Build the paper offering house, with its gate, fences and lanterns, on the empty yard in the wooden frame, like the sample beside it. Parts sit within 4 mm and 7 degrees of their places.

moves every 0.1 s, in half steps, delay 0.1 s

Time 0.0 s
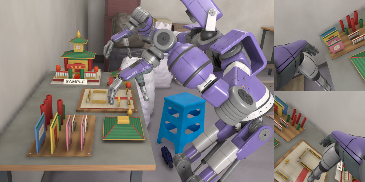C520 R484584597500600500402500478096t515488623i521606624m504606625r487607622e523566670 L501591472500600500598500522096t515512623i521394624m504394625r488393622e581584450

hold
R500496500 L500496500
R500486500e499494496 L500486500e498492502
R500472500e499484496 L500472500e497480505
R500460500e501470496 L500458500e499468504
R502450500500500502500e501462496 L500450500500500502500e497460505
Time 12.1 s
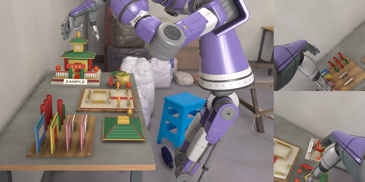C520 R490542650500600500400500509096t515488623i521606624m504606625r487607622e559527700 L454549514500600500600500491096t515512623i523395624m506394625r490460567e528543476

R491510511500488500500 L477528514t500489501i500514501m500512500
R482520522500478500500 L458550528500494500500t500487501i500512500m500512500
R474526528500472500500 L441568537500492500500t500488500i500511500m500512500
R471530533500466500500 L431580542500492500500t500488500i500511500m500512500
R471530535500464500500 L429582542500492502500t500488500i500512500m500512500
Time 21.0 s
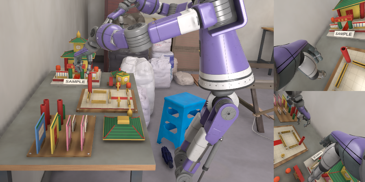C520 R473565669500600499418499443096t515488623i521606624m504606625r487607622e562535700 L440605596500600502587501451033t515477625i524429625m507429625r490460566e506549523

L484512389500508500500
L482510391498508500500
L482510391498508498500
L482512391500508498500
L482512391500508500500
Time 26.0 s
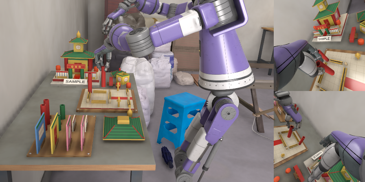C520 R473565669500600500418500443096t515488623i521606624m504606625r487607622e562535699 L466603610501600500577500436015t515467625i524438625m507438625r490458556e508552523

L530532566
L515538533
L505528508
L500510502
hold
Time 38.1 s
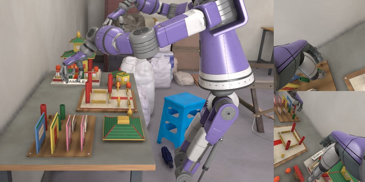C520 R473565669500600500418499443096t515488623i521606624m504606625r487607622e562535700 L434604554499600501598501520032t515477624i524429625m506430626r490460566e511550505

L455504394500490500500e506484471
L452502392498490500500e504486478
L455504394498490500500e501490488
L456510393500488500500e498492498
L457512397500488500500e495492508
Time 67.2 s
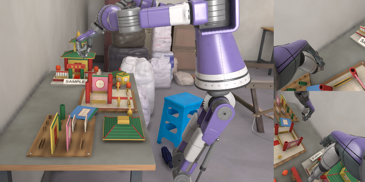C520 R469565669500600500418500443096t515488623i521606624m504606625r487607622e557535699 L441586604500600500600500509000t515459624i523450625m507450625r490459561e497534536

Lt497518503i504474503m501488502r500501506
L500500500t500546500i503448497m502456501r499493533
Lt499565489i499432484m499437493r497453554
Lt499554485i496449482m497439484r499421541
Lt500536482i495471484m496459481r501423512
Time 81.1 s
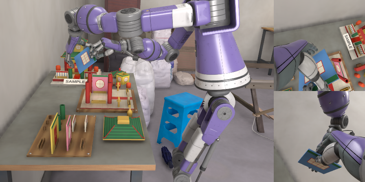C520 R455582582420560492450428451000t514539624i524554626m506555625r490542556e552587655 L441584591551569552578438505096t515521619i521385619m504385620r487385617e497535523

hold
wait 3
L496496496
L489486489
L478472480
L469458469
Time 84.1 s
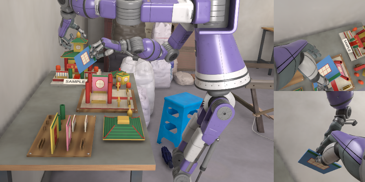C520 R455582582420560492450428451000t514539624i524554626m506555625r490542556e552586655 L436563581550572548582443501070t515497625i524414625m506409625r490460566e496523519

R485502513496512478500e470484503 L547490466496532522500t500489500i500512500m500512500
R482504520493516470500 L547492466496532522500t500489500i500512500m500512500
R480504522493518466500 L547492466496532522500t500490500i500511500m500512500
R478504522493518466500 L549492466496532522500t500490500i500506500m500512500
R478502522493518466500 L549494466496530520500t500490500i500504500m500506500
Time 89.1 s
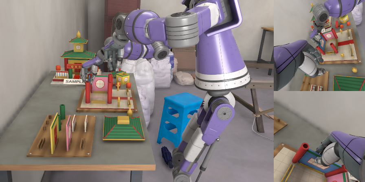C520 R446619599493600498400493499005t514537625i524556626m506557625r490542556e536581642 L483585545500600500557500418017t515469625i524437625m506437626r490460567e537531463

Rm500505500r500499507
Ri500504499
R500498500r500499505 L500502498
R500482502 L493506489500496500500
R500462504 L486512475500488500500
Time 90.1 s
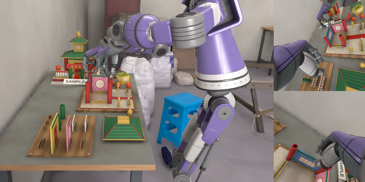C520 R450605608494600498400494492020t515530625i524565625m506564625r490540566e537578652 L476591533500600500573500431017t515469625i524437625m506437626r490460567e542531460

R537436599502476496500 L453536422500462500500
R537438597502476496500 L453534422498462502500
R537438597502476498500 L453536422498462502500
R537438597500476498500 L455536426500462500500
R537438597500476496500 L455534426500462500500
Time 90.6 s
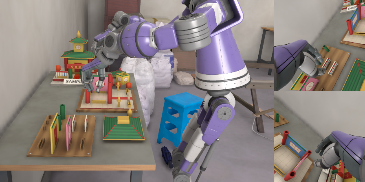C520 R459589632496600499404496472020t515530625i524565625m506564625r490540566e544569675 L464600513500600500591500459017t515469625i524437625m506437626r490460567e544533459

R536440595502476496500 L455534426498462500500
R537438597502476498500 L455536422498462500500
R536440595502478498500 L455536426500462502500e481512512
R534440593502478496500 L457534427500464502500
R529450578502482496500 L463526441498470502500
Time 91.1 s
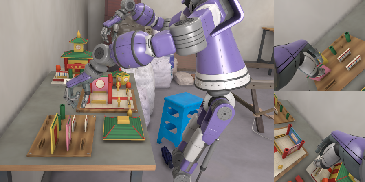C520 R469573657498600499412498452020t515530625i524565625m506564625r490540566e554556690 L453609494500600501600500492017t515469625i524437625m506437626r490460567e541536461

R521466556500486498500 L474520456498478500500
R511480531500492500500 L486512477
L495504490500496500500
hold
hold
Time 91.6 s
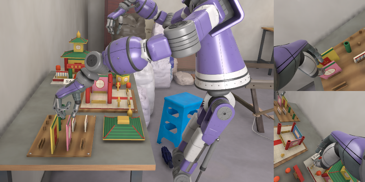C520 R473565670499600500418499443020t515530625i524565625m506564625r490540566e557550694 L447614484500600500600500508017t515469625i524437625m506437626r490460567e538538464

hold
L498516500t500497500m500502500
R500500500 L498532500t500494500i500503501m500506500
L498540502
L500532500t500494500i500505500m500506500
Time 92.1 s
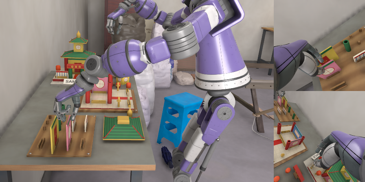C520 R473565669499600500418499443020t515530625i524565625m506564625r490540566e557550694 L447618484500600500600500508012t515466625i524438626m506440626r490460567e537540464

L500524500t500495500i500507500m500506500
L500512500t500495500i500506500m500506500
L500506500t500499499i500506499m500501499
Lt500495498i500502499m500503498r500500499
Lt501488496i499503498m500505497r500500498
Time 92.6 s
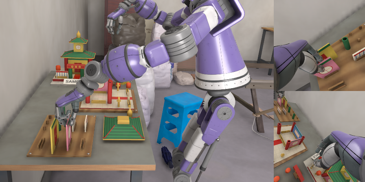C520 R473565669499600500418499443020t515530625i524565625m506564625r490540566e557550694 L447622484500600500600500508002t515463625i524446626m506445626r490460566e536542466

Lt501483494i498505498m499507497r500500497
Lt501483494i498507498m499508497r500500497
Lr500500497
L500496500i499507497r500500497
L500480500r500500497
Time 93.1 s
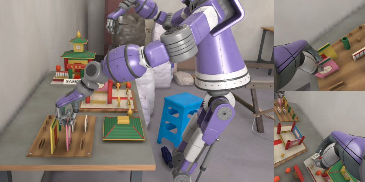C520 R473565669499600500418499443020t515530625i524565625m506564625r490540566e557550694 L447622484500600500600500508000t515461624i524446626m506446626r490460562e536542466

L500456502500502500500
L504430520500510500500m499508496r500499497
L506418544500520500500
L510442565500530500500
L511474581500538500500t502484494r500499498
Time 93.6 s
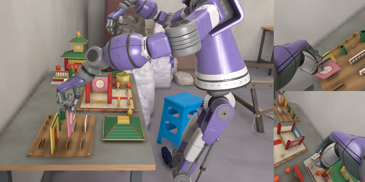C520 R473565669499600500418499443020t515530625i524565625m506564625r490540566e557550694 L448608490500600500600500499000t515461624i524446625m506446626r490459558e539537463

L512496589500542500500e485498507
L512500587500540500500
L514500587500540500500r500499499
L514500589500542500500
L514500591502542500500
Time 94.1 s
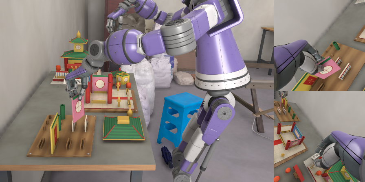C520 R473565669499600500418499443020t515530625i524565625m506564625r490540566e557550694 L451606512499600500593500464000t515461624i524445625m506446626r490457556e535537465

L514502591502542498500
L514502587500540498500
L512500589500542500500
L514500589500542500500e463508531
L514502587500540500500e461506536
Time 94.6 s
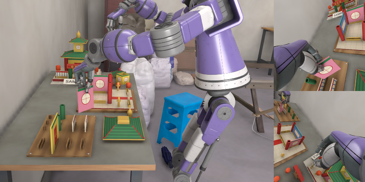C520 R473565669499600500418499443020t515530625i524565625m506564625r490540566e557550694 L454606535500600500574500433000t515461624i524445625m506446626r490457556e528541471

L514500585500540500500
L512500587502540500500
L512500587502540500500
L514502589500540500500
L514500589500540500500
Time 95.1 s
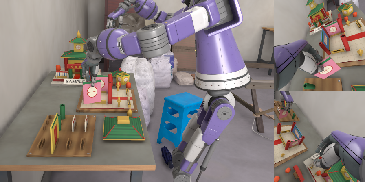C520 R473565669499600500418499443020t515530625i524565625m506564625r490540566e557550694 L458607557500600500545500411000t515461624i524445625m506446626r490457556e518543481

L514502589500542500500
L514504587500542500500e460510568
L513510581500538500500
L509524557500526500500
L505536530500514500500
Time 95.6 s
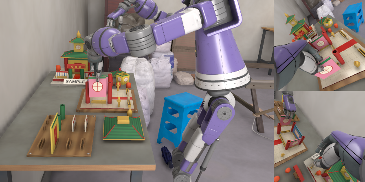C520 R473565669499600500418499443020t515530625i524565625m506564625r490540566e557550694 L461608579500600500512500401000t515461624i524445625m506446626r490457556e508547498

L501530508
hold
hold
hold
L501502510502500502500
L500504518504502502500
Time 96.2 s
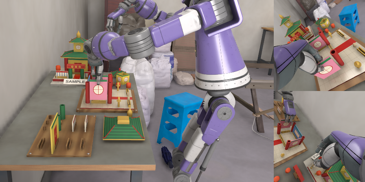C520 R473565669499600500418499443020t515530625i524565625m506564625r490540566e557550694 L461613581500600500508500400000t515461624i524445625m506446626r490457556e507550502

L500504522504502502500
L500502518504502502500
L499502516
L501504514502500502500
L501508508
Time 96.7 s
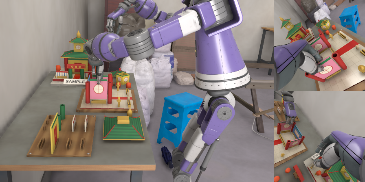C520 R473565669499600500418499443020t515530625i524565625m506564625r490540566e557550694 L461614586499600503507503400000t515461624i524445625m506446626r490457556e507552505

L500514502
L500520500
L500522500
L500520500
L500518500
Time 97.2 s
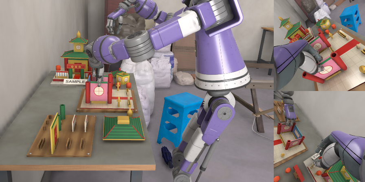C520 R473565669499600500418499443020t515530625i524565625m506564625r490540566e557550694 L461617587498600504507504400000t515461624i524445625m506446626r490457556e507554506

L500512500
hold
hold
hold
hold
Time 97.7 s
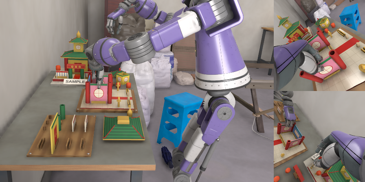C520 R473565669499600500418499443020t515530625i524565625m506564625r490540566e557550694 L461620587498600504507504400000t515461624i524445625m506446626r490457556e508555507

hold
Lt502487496i498506498m500507497
L500498500t501495499i499502500m500503499
Lt500501500i500499500m500499500
Lt500501500
Lt500501499i500498499m500498499
Lt500502500i500497500m500498500
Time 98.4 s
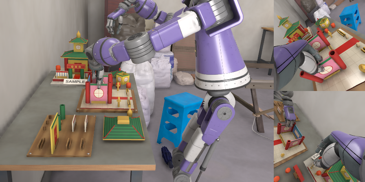C520 R473565669499600500418499443020t515530625i524565625m506564625r490540566e557550694 L461620587498600504507504400003t515463625i524444625m506444626r490457556e508555507

Lt500505500i500495500m500494500r500500501
Lt500508500i500493500m500492500r500501505
Lr500503506
Lr500503507
Lt500500499i500500501m500501500r500501505
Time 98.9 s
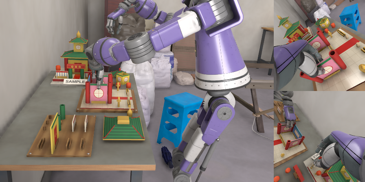C520 R473565669499600500418499443020t515530625i524565625m506564625r490540566e557550694 L461620587498600504507504400016t515469625i524438625m506438626r490458559e508555507

L500488500t500499500m500501500r500500504
L500468500i500501500e493480489
L497440488500496500500e494464472
L493416470500488500500e498454456
L485420447500478500500e509456441
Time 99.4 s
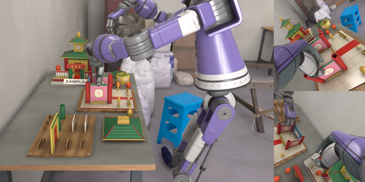C520 R473565669499600500418499443020t515530625i524565625m506564625r490540566e557550694 L461614586498600503508504400018t515470624i524437625m506437626r490460566e507551505

L481452425500468498500e520468434
L478488412500460498500e530482433
L474502406500458498500e535488437
L476510406500458498500e535492443
L476512408500460498500e536492449
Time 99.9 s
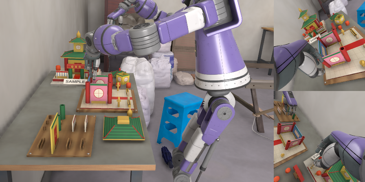C520 R473565669499600500418499443020t515530625i524565625m506564625r490540566e557550694 L456603568497600503535503407018t515470624i524437625m506437626r490460566e512544489

L476512406500460500500
L476512408500460500500
L478514408500460498500
L476512408500460498500
L476510408498460498500
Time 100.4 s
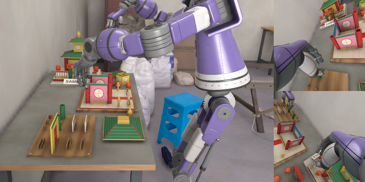C520 R473565669499600500418499443020t515530625i524565625m506564625r490540566e557550694 L451606546498600502564503423018t515470624i524437625m506437626r490460566e521542477

L474510408498460500500
L476512408500458500500e520490480
L476512408500460498500
L476510406500458498500
L476514410498460498500
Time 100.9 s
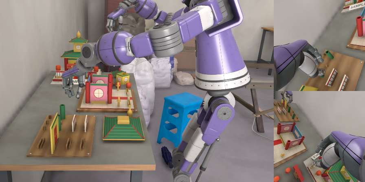C520 R473565669499600500418499443020t515530625i524565625m506564625r490540566e557550694 L444609520499600501589502454018t515470624i524437625m506437626r490460566e527540471

L476512410498460500500
L476512406498460500500
L476512406500458500500
L476510412500460500500
L479510422498464498500
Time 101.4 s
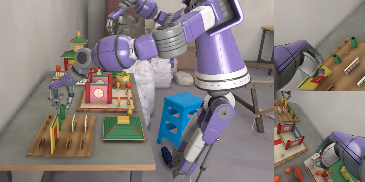C520 R473565669499600500418499443020t515530625i524565625m506564625r490540566e557550694 L438612496499600501599501488018t515470624i524437625m506437626r490460566e530541470

L485508441498474500500
L491504465498484500500
L497502484
hold
hold
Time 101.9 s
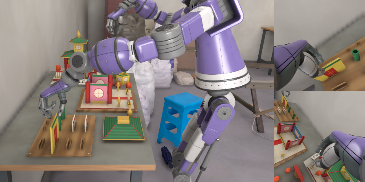C520 R473565669499600500418499443020t515530625i524565625m506564625r490540566e557550694 L434613483500600500600500509018t515470624i524437625m506437626r490460566e529542471

L500502502m500501500
L500516502t500495500i500505500m500505500e494500505
L498532502e491508509
L498536500t500495500i500505500m500506500
L500534500t500495500i500505500m500506500
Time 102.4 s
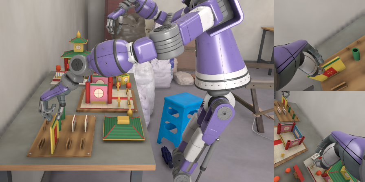C520 R473565669499600500418499443020t515530625i524565625m506564625r490540566e557550694 L434618483500600500600500508009t515466624i524441625m506441626r490460566e528542472

L500522500t500495500i500505500m500506500
L500512500t500495500i500505500m500506500
L500506500t500498499i500502500m500502499
Lt501493497i499502498m500503497r500500499
Lt501487495i498504498m500505496r500500497
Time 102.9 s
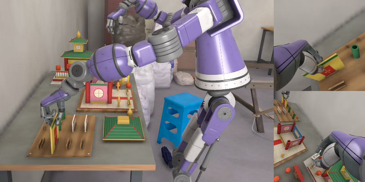C520 R473565670499600500418499443020t515530625i524565625m506564625r490540566e557550694 L434622483500600500600500508002t515463625i524446626m506446626r490460566e527545473

Lt502484494i498506497m500507496
Lt502486495r500500497
Lm499507497r500500497
L500498500
L500482500r500500497
L500458502
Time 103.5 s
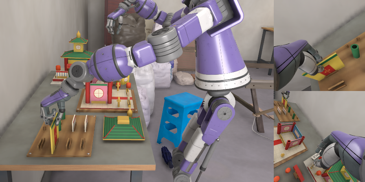C520 R473565669499600500418499443020t515530625i524565625m506564625r490540566e557550694 L434622483500600500600500508000t515461624i523446625m507446625r490460561e527545473

L505430516r500499497
L513416535
L521422560
L529440584r500499498
L535460597e502486496
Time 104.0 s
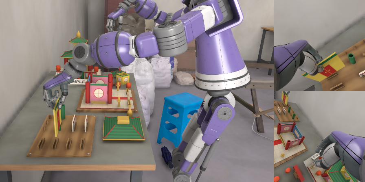C520 R473565669499600500418499443020t515530625i524565625m506564625r490540566e557550694 L436606490499600500600501508000t515461624i523446625m506446625r490459557e530539468

L537468603e492490503
L537470605
L537472605
L535470601
L537472603
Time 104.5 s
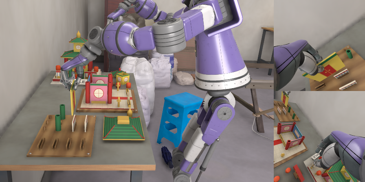C520 R473565669499600500418499443020t515530625i524565625m506564625r490540566e557550694 L446597515499600500600501509000t515461624i523446625m506446625r490458556e528537469

L535472601
L537470605e459504540
L537470603e456502544
L537470603e452504552
L537474603e451508561
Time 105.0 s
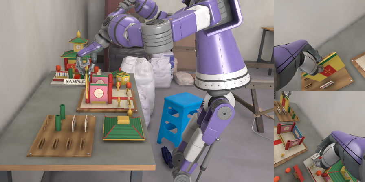C520 R473565669499600500418499443020t515530625i524565625m506564625r490540566e557550694 L455589542499600500600501509000t515461624i523446625m506446625r490458556e519539478

L535470601e452506566
L535472601e452504574
L537472603e453502582
L537470603e456500588
L537470603e460498592
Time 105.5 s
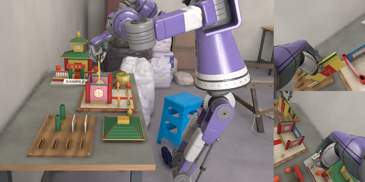C520 R473565669499600500418499443020t515530625i524565625m506564625r490540566e557550694 L465582568500600500600500508000t515461624i523446625m506446625r490458556e507541496

L537470605e465496599
L537472605e471488601
L535486603e475470599
L535502599t501487495i499505498r500499500e480458592
L529540582e491484575
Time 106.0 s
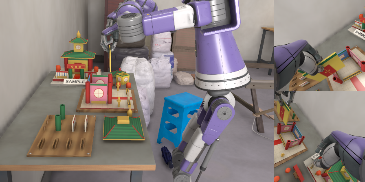C520 R473565669499600500418499443020t515530625i524565625m506564625r490540566e557550694 L473575592500600500600500508000t515461624i523446625m506446625r490458556e498538521

L521576556e505524552
L510602527e512552523
L503606510e515554507
L500612500e516554499
L500606500e522560498
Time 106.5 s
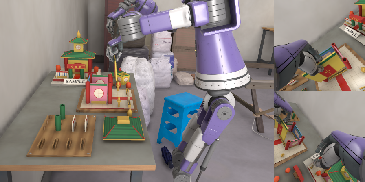C520 R473565669499600500418499443020t515530625i524565625m506564625r490540566e557550694 L479591607500600499600500508000t515461624i523445625m506446625r490457556e499542534

L500584500
L502558500
L500530500
L500510500
hold
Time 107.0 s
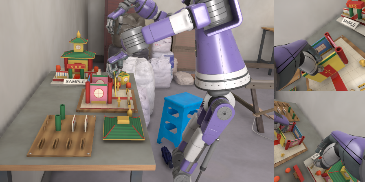C520 R473565669499600500418499443020t515530625i524565625m506564625r490540566e557550694 L479612607500600500600500508000t515461624i523445625m506446625r490457556e503553534

hold
L492502499500504502500
L484502499500506504500
L480502498499506506500
L480502498499506506500
